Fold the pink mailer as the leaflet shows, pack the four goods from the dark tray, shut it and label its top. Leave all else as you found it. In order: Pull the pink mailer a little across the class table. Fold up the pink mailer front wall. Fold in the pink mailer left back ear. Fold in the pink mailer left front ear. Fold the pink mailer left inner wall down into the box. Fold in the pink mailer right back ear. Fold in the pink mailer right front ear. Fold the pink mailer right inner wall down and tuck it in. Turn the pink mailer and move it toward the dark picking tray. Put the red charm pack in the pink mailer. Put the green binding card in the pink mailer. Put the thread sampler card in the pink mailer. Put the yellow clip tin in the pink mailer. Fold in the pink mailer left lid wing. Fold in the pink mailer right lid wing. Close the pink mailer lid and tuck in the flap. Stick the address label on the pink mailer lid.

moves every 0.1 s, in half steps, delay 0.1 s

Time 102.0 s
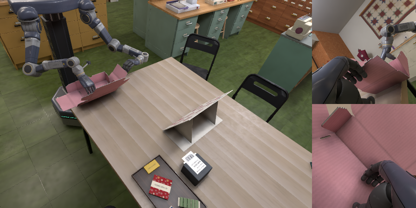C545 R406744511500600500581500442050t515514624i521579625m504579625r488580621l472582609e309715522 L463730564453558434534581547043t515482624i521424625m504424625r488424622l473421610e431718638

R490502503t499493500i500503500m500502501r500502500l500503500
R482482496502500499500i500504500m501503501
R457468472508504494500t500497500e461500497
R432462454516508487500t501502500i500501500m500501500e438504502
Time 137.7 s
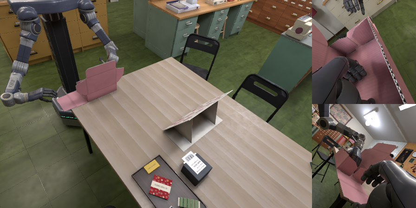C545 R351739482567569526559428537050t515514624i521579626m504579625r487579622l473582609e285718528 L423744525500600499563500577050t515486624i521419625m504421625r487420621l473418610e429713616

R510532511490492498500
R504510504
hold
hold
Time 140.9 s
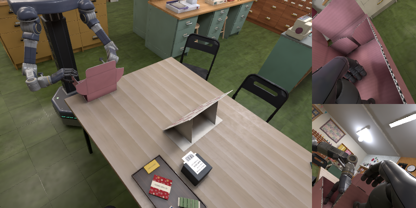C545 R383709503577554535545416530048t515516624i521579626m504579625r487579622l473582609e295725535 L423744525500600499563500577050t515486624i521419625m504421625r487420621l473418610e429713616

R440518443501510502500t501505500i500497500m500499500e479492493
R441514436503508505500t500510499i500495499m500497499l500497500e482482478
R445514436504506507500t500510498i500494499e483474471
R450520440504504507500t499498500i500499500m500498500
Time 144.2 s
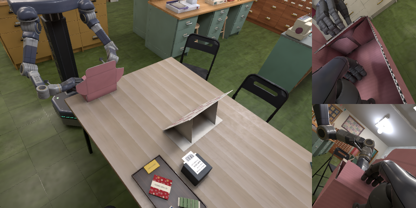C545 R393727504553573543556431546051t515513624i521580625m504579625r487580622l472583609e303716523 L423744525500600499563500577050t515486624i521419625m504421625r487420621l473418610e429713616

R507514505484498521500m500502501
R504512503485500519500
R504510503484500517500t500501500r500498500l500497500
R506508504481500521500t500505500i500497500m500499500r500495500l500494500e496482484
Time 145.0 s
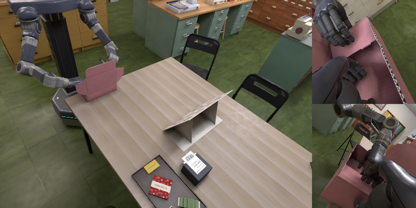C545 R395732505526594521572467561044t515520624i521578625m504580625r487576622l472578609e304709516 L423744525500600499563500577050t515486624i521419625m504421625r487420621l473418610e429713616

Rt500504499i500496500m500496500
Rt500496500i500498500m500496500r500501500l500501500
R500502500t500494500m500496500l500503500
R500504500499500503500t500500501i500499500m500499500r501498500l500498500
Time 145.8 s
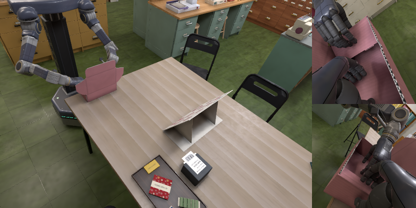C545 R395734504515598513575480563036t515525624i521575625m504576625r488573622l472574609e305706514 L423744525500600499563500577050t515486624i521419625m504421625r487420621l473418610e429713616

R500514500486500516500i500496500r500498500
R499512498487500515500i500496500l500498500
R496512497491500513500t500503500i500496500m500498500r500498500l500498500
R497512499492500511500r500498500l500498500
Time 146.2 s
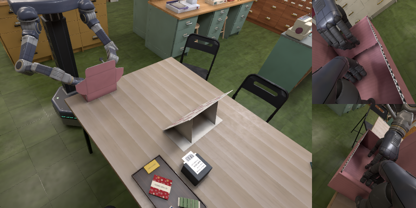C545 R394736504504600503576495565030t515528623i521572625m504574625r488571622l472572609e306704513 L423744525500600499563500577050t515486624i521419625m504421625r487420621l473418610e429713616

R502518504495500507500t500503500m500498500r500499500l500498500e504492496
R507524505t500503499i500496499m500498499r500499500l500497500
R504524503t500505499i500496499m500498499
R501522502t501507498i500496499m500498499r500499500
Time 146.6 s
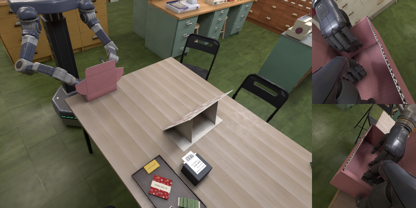C545 R394740504500600500576500565027t515528624i521570625m504571625r488570622l472569609e307702512 L423744525500600499563500577050t515486624i521419625m504421625r487420621l473418610e429713616

R498514501t501509498m500498500r500499500
R497506499t501509498i500496500r500499500
R496502497t501509498r500498500
R496502496t501509498i500494499m500498500
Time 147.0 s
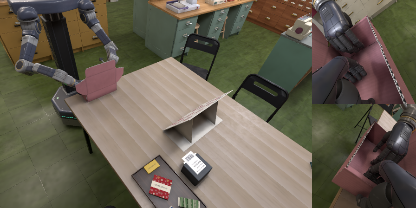C545 R394742504500600500576500565023t515532623i521569625m504570625r488569622l472568609e307703513 L423744525500600499563500577050t515486624i521419625m504421625r487420621l473418610e429713616

R496504496t501510497i499492498m500496499r500497499l500499500
R494502496t501510497i499491498m500495499
R493500495t501511497i499490498
R495496494t502512497
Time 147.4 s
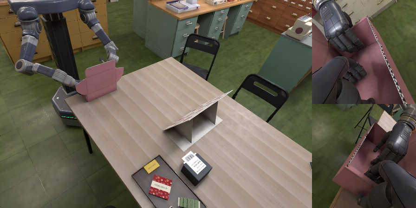C545 R393742503500600500576500565021t515533623i521569625m504570625r488569622l472567609e306704513 L423744526500600499563500577050t515485624i521418625m504421625r487420621l473418610e429713616

R495492494t502512496i500489497m501494498l501499500
R496490496t502513496i500487497m501493498r500496499l501498500
R496490497t502513496i500486497m500492498
Rt502514495m500493498r500496499
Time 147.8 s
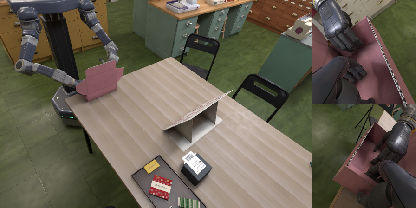C545 R393741503500600500576500565016t515537622i521567625m504568625r488568621l473566609e306703513 L423744525500600499563500577050t515485624i521418625m504421625r487420621l473418610e429713616

Rt502515494i500487496m500493498l500498500
R499492498t502516494i499486496m500493498r500497499
Rt502517493l500498500
Rt502518493i499487496m500494498r500499500
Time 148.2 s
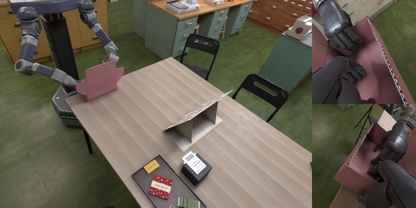C545 R392741503500600500576500565009t516539622i521563625m504564624r488564620l473564609e306703513 L423744525500600500563500577050t515485624i521419625m504421625r487420621l473418610e429713616

R501492502t502519492i500487496m500494498r500499500l500498500
R501488502t503519491
R503484501t503521491i500487496m500495499l500498500
R503482501t503522490m501494498r500499500l500498500 Lt500497500
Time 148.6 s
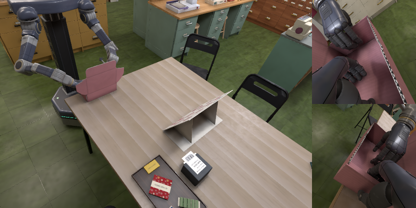C545 R392740502500600500576500565005t516541622i521560625m504561624r488563620l473562609e306703512 L423744525500600499563501577050t515486624i521419625m504422625r487420621l473418610e429713616

R502482504i499486495m501493498
Rt502523489i499485494m501492497l500497499
Rr500499500 Lm500499501
Ri499485494 Lt500497500i500501501
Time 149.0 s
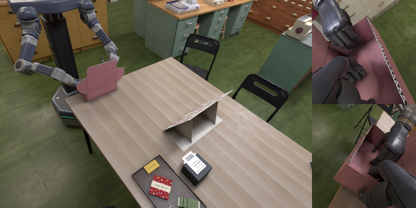C545 R392739503500600500576500565004t516541623i521560625m505560624r488562620l472561609e306703512 L423744525499600498563503577050t515486624i521420625m504423625r487420621l473418610e429713617

Rr500499500
Rt502517493i500489496m500495498l501499500
Rt501505498i501497499m500499499l500499500
Rt500499500i501501500m500501500r500501500l500501500 Lt500498500
Rt500499500i500503500m500503500r500503500l500503500
Rt500498499i500504500m500504500r500505500l500505500
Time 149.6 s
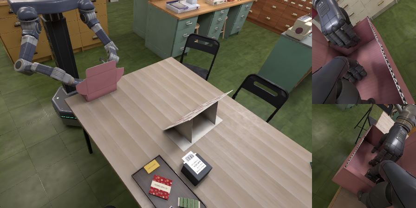C545 R392738503500600500576500565007t516538623i521560625m504560624r488562620l473560609e306702512 L423744525500600499563501577049t515486624i521420625m504422625r487420621l473418610e429713617

Rt500496499i500505500m500505500r500506500l500506500 Lm500499500
R500502500t500492500i500503500m500503500r500504501l500506500
Rt500491501i500502500m500502501r500500501
R500496500
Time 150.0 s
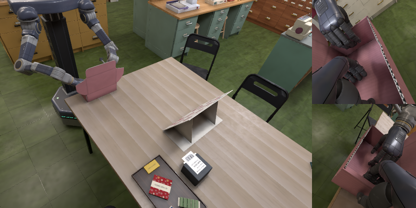C545 R392738503500600500576500565016t515534623i521565625m504566624r488568621l473567609e306702512 L423744525500600499563501577049t515486624i521420625m504422625r487420621l473418610e429713617

R498472501t500497501
R497448499
R496436497
R494438496i500501500e500468482
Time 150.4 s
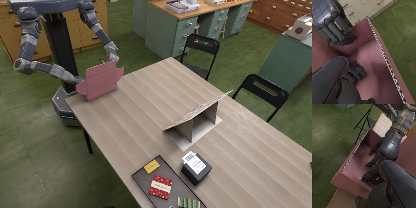C545 R392732503500600500576500565023t515527624i521566625m504566625r488566621l473569609e306700511 L423744525500600499563501577050t515486624i521420625m504422625r487420621l473418610e429713616

R486462489r500501500
R481490485
R490508489
R498518496
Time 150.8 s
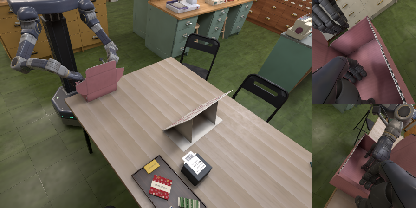C545 R389723500500600500576500565024t515528624i521566625m504566625r488567621l473569609e305696508 L423744525500600499563501577050t515486624i521420625m504422625r487420621l473418610e429713616

R500520500
R501518502
R500520500i500501501
R499522498
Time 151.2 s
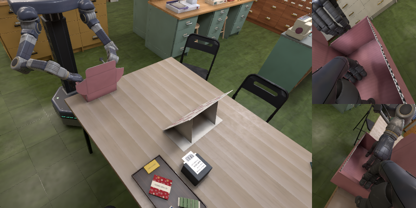C545 R389725500501600500576499565023t515528624i521565624m504566625r488567621l473569609e305697509 L423744525500600499563501577050t515485624i521420625m504421625r487420621l473418610e429713616

Rm499502501 L500524504
Ri500503502
Ri500504502
hold
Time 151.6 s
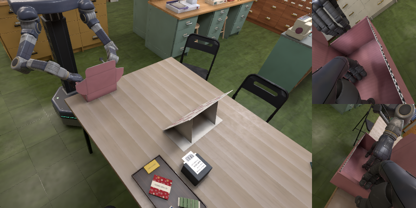C545 R389725500502600501576498565022t515528624i521564624m504565624r488567621l473569609e305697509 L423744526500600499563501577050t515485624i521420625m504421625r487420621l473418610e429713616

Ri500505502m500503501
Ri500506502
Ri500506503m500503502 L500518504
Ri500507503m500503502 L500492504t501500500m500499500
L500462504t501496500i500505500m500505500r500505500l500503499
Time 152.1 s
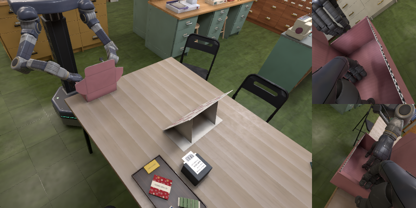C545 R389725500502600501576498565022t515528624i521564625m504566625r488567621l473569609e305697509 L423744526500600499563501577049t514485624i521420625m504421625r487420621l473418610e429713616

Ri500507502m500503501 L507428505497506504500t500495500i500505500
R497520499i500508502 L512414510494510505500i500505500l499503500
R497502499 L519420515492512506500t500497500i500504500m500503500r500504500l499504500e526470498
R501486502498500501500t500496500i500512501m500507500r500504500l500504500 L525432523495512507500t500496500m500501500e525472505
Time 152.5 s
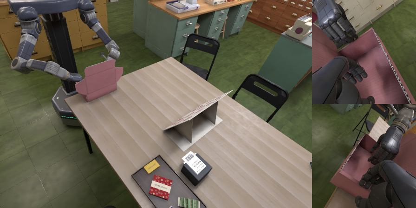C545 R389725500502600501576498565023t515528624i521565626m504567626r488567621l473569609e305697509 L424731527498600498566503575040t515481624i521425625m504426625r487424621l473421609e432709615

R516488510508500489500i500511500m500504499 L539452541495512507500t501488498i500507499m500504499l500503500e521484516
R526500516515500481500i500502499m500501499 L547478555492512506500t500498500i500502500m500501500e517496529
R518518513511500486500i500496498 L547512553492510506500t500493499i500505499m500503500
R505528506t500501500i500493499m500499500r500499500l500499500 L538538539496510506500t499503501i500500501r500503500l500503500
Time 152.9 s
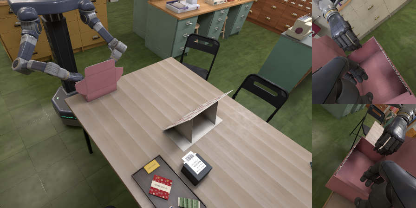C545 R393724501508599508576489564035t515524624i521576627m504572625r488571621l473573609e306699510 L433721535493599493573510568028t516473623i521431625m504429625r487427621l472425609e437706619

R500534500t500505500i500493499m500499500 L520548521t500499500i500501500m499500500
R497536499t500503500i500496500m500496500r500496500l500496500 L504548507500502500500t500500501i500502500m500503500r500503500l500504500
R496532502t500503500i500496500m500495500r500496500l500496500 L498540501t500498501i500504500m500504501r500504500l500505500
R499524503t500503500m500499500 L498528501500500500500i500503500m500504500r500504500
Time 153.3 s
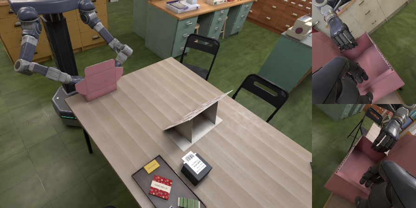C545 R393731502510599509575486564027t515527624i521568625m504570625r488570621l473571609e305703512 L438730540489599491575514564027t515473624i521432625m504430625r487430621l472428609e435710624

R499512503t501510498i500494499m500498499r500498500 L498514501t500497500m500501500
Rt500502499i500498499 Lt501490497i500506499m500502499
R498500501t500506498i500495499m500496499 Lt499500500i500501500m500501500
Rt499499502i500497501m500496501r500496500l500495500 Lt500498500i500504500m500504500r500504500l500505500
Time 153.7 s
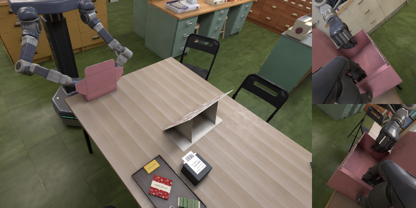C545 R393734502510599509575486564016t516534623i521563625m504566625r488566621l473568609e305704513 L438734540489599491575514564019t515469624i521436625m504434625r487434621l472432609e434711624

Ri500498501 Lt499505501i500503500m500504500
Rt500494502i500497501m500496501r500495500l500495500 Li500504500m500504500r500504500l500505500
Rt500495500i500495500m500495500r500495500l500495500 Li500504500m500504500r500504500l500505500
Ri500494500m500494500r500495500l499495500 Li500504500m500504500r500504500l500505500
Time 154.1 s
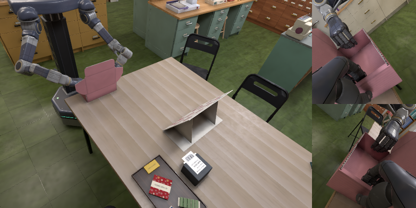C545 R393734502510599509575486564015t515532625i521561626m504562626r488562621l473564609e305704513 L437734540489599491575514564016t515471624i521440625m504438625r487438621l473437609e434711624

Ri500493500m500494500r500495500l500495500 Li500504500m500505500r500504500l500505500
Ri500497500m500494500r500495500l500495500 Li500504500m500505500r500504500l500505500
Ri500499499m500494499r500495500l500495500 Li500501500m500505500r500504500l500505500
Rt500505499i500495498m500499499r500492500l500493500 Li500499500m500502500r500504500l500501500
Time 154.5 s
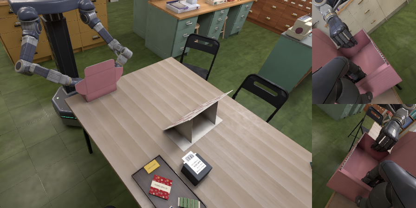C545 R393734502510599509575486564013t515528624i521555626m504556626r487556622l473558609e305704513 L437734540489599491575514564013t515472624i521444626m504443625r487443621l472443609e434711624

Rt501512497i499492497m500498498r500498499l500499500 Lt501493499i500503499r500506500l500501500
Rt502519494i499489496m501496497r501496498l501498499 Lt501486496i500507497m500502498r501502499l501502499
Rt502520493i499488495m501495497r501495498l501497499 Lt502480494i499511496m500504497r501504499
Rt502518494r501496498l500497499 Lt502483494i499510496m500504497r501504498
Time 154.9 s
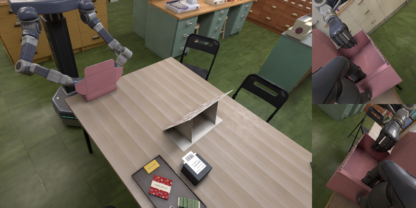C545 R394734502510599509575486565006t515532623i521553625m504554625r487554622l472555610e305704513 L437734540489599491576514564007t515467623i521445625m504445625r487446622l472444610e434711624

Rt502518494i499487495m500495498 Lt502483494i499511496m500505498r500503499
Rr501496498l501497499 Lr501504498
Rr500497499 Li499512496
R497498499i497488495m500496498 L502496504m501505498
R497488499 L502488504r500503499
R497474499e497484490 L502474504
